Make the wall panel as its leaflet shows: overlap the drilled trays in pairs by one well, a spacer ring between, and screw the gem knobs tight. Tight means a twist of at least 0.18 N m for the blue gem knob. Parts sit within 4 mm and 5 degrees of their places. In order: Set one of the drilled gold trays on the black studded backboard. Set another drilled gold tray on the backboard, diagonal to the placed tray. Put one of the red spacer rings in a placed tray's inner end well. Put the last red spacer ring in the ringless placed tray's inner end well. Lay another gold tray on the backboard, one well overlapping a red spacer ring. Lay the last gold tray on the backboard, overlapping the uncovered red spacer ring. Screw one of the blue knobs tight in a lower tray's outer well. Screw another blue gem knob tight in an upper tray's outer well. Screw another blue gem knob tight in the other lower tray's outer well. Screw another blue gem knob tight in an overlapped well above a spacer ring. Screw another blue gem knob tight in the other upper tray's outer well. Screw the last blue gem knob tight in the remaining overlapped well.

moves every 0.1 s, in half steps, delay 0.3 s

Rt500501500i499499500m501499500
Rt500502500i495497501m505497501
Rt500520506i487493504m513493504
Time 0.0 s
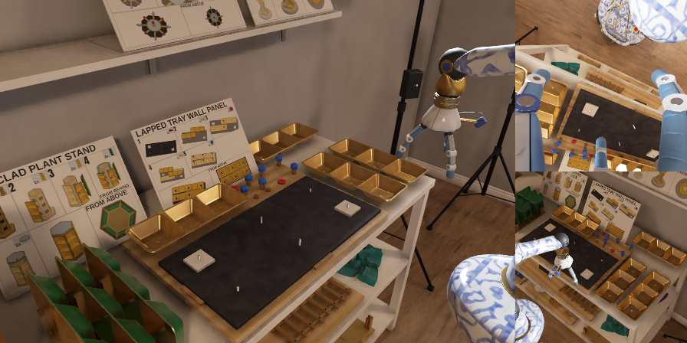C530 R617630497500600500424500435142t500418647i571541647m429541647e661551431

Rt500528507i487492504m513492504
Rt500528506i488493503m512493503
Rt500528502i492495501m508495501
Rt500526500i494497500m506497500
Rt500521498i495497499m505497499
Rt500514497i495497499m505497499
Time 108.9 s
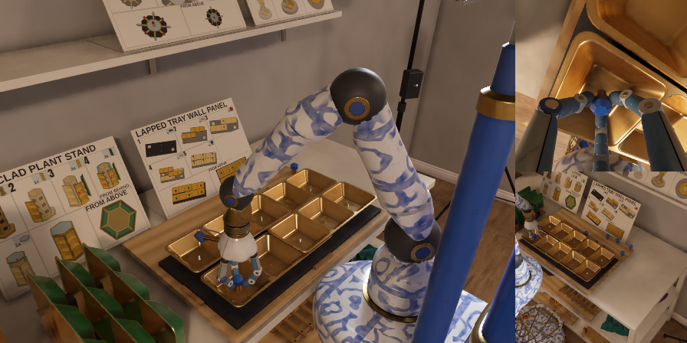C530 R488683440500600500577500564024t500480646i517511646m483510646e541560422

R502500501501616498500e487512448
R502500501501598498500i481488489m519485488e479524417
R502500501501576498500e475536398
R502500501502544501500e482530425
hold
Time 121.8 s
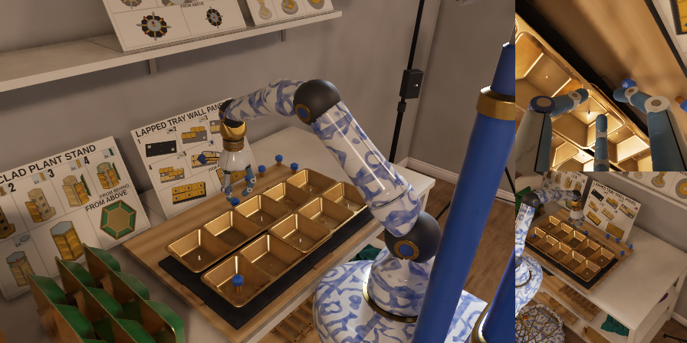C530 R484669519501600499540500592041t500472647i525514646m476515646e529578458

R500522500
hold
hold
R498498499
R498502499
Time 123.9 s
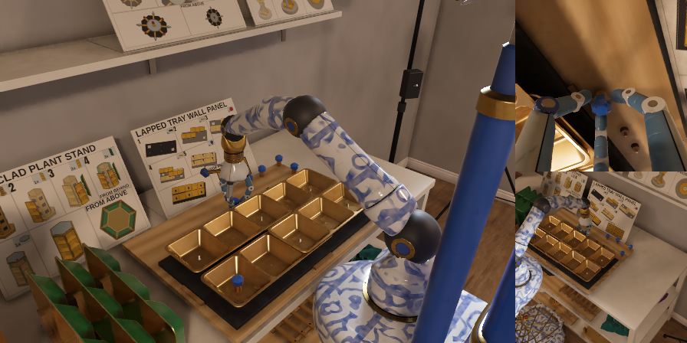C530 R483686529499600500525500597032t500477647i521512646m479512646e526589468

Rt500508496i490494495m510494495
Rt500513493i484491491m517490491
R502498501t500514493i482490490m518490490
R502482501
R500462500
R499440497t500512494
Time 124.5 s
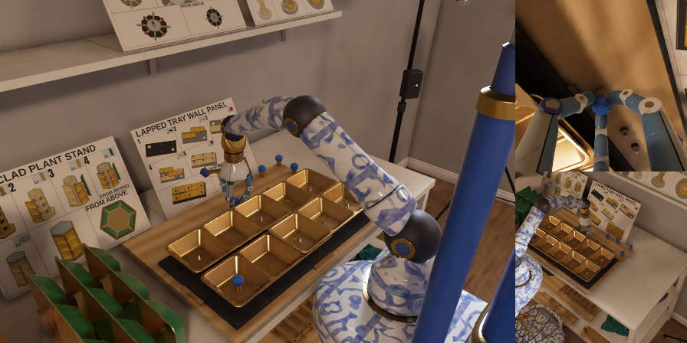C530 R483686529499600500525500597025t500481646i518510646m481511646e526589468

R498426495
R495430487500486500500
R491448476500468500500
R490466469501438498500
R489480466501414498500
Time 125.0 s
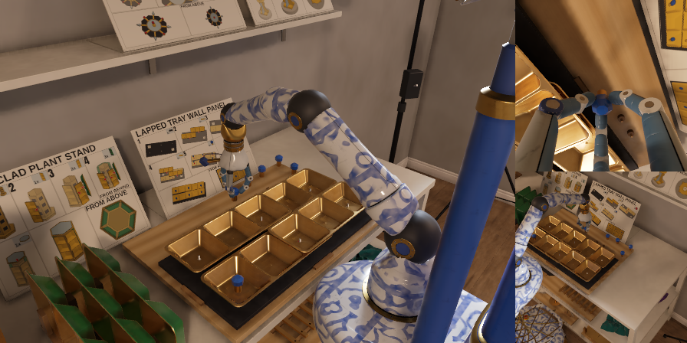C530 R483674529499600500525500597024t500482646i518510646m482511646e528584466

R487488461500400500500
R487496458498398499500
R486498456498398499500
R485498453500398500500
R485498451500398500500
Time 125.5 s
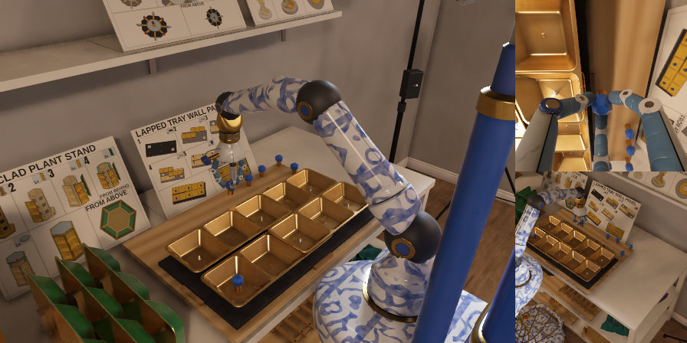C530 R481666522499600501474499597024t500482646i518510646m482511646e532578462

R485500451500398500500
R485500453500398500500
R487500452500398500500
R487498452498398499500
R485498453500398500500
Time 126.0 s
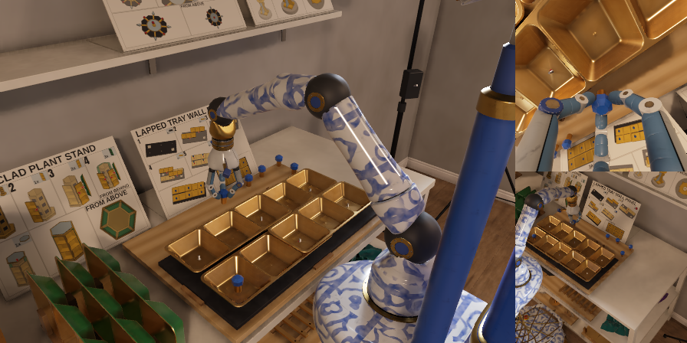C530 R476665509499600500403499526024t500482646i518510646m482511646e536574460

R485500453500398500500
R485500453500398500500
R485500451500398500500
R485498453500400500500
R485498451500398500500
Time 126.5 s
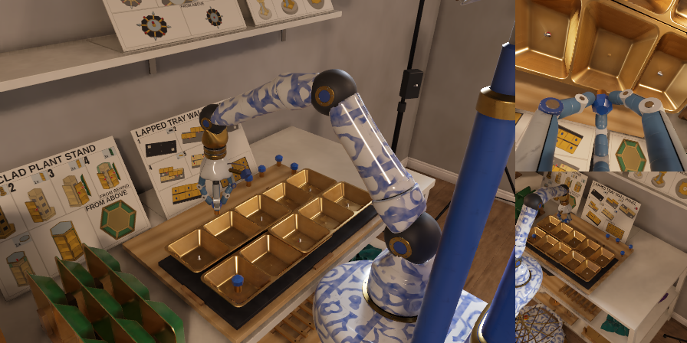C530 R472665496500600500423500437024t500482646i518510646m482511646e538572460

R485500451500398500500
R485500453500398500500
R486500454500398500500
R486500454499398502500
R486500454499398502500e497502501
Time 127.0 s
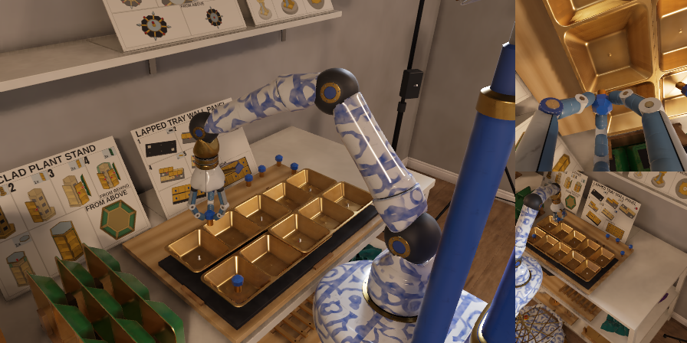C530 R468665483501600500507500400024t500482646i518510646m482511646e539571460

R487502461500400500500
R488506464500402500500
R491516467499424502500
R493526468499450502500
R492532479500476500500
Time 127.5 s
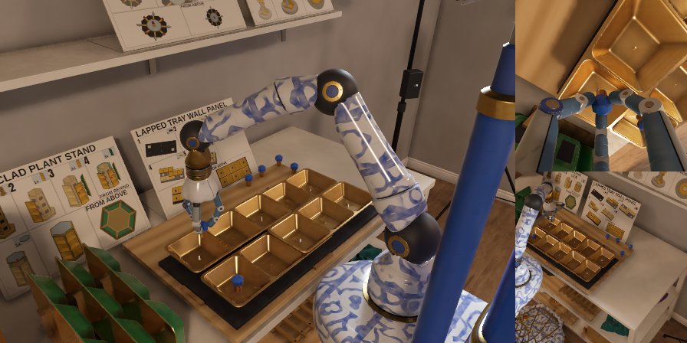C530 R464665471501600501585500447024t500482646i518510646m482511646e539572461

R497534492
R500522500
hold
hold
R500500500
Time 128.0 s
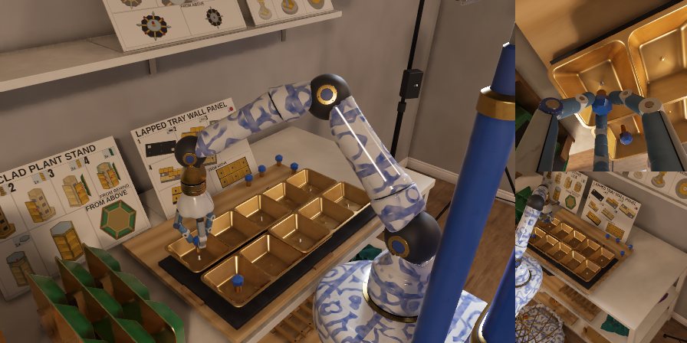C530 R462672465501600501599499485024t500482646i518510646m482511646e536576463

hold
R499504502
R498508504
R497510505
R497510505i483492491m517489491
R498508504
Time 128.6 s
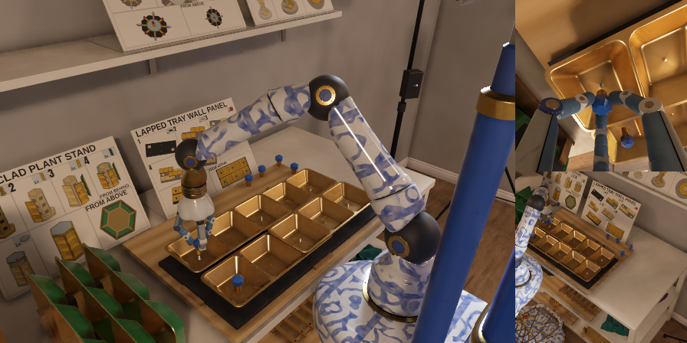C530 R462674465500600500599500485024t500482646i518510646m482511646e535576463

R498510504
R498510504
R499510502
R500510500
R500512500
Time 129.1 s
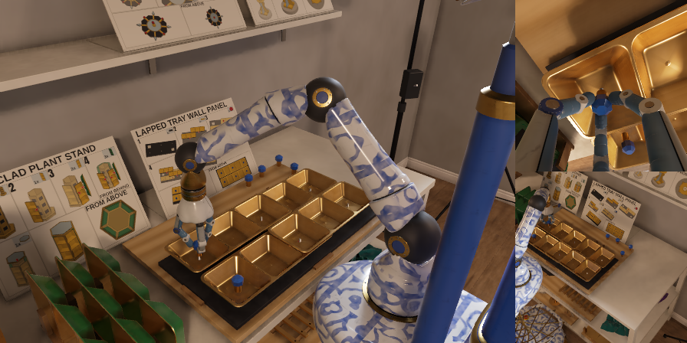C530 R462677466500600500599500485024t500482646i517510646m481510646e534578464

R500510500
R500506500
hold
hold
R502502501500528500500
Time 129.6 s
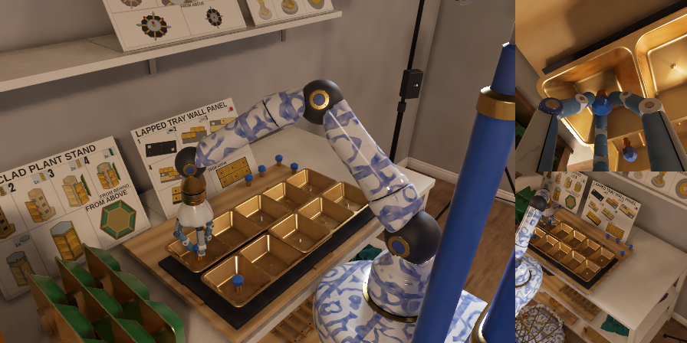C530 R461679466500600500599500485024t500482646i517511646m481510646e533579465

R502502501500558500500
R502502501500586500500i484491492m518490490
R501504503500606500500
R501504503500616500500
R502502501500616500500
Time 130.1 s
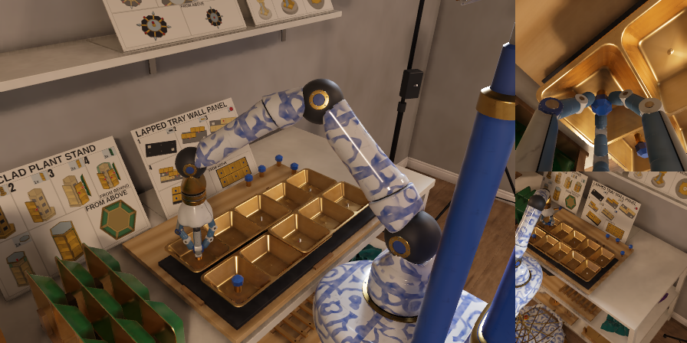C530 R462679466500600500591500459024t500481646i517510646m481510646e533578463

R504502502498616499500
R504502502498618499500
R502504501499618497500
R502504501501616498500
R502502501500616500500
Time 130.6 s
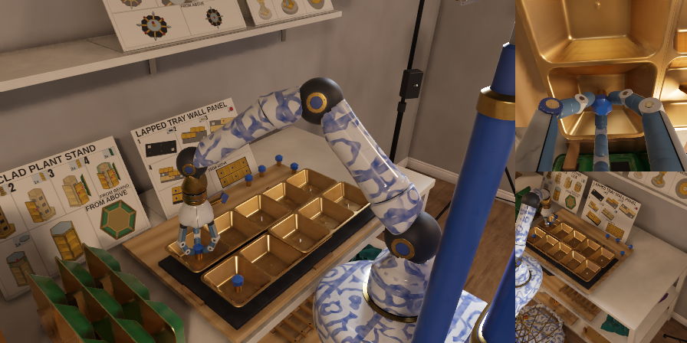C530 R462679466500600500521500402024t500482646i518510646m482511646e531575456

R502502501500618500500
R502504501498618499500
R503504499498616499500
R503502499500616500500
R500502500501616498500
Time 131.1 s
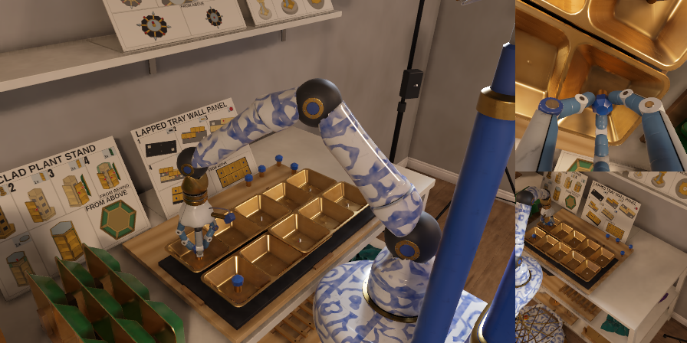C530 R462680466500600500424500435024t500482646i518510646m482511646e529573448

R500504500498618499500
R500504500500616500500
R500504500500616500500t500512495i482493491
R500504500500618500500
R499504502500618500500
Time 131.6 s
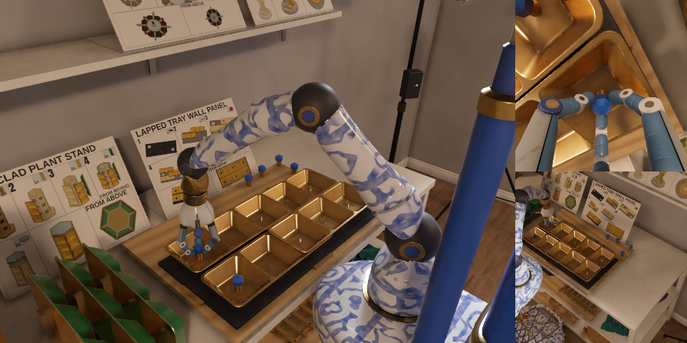C530 R462680466499600499410500544024t500482646i518510646m482511646e526573441

R499504502498616499500
R499504502498616499500
R499504502500616500500e482510463
R499504502501616498500
R499504502501616498500
